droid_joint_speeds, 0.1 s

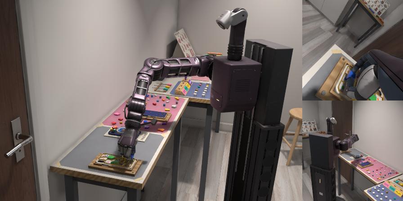R joints 93 0 -116 72 90 -31 19, 537 165 860, 0 0 -100, 54 84 -1, 7, tips 14 25 90, 15 52 91, 6 36 60, -8 34 54, -18 33 49. Torso joints 621. Base. Camera 741 1242 1500, -24 -91 -34, -97 24 3

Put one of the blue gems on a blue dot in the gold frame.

[-0.05, -0.01, 0.00, -0.02, -0.03, 0.04, 0.04, 0.93, 0.000, 0.000, 0.000, 0.000, 0.000, 0.000, 0.000, 0.000, 0.000, 0.000, 0.000, 0.000, 0.000, 0.000, 0.000, 0.000, 0.000, 0.000, 0.00]
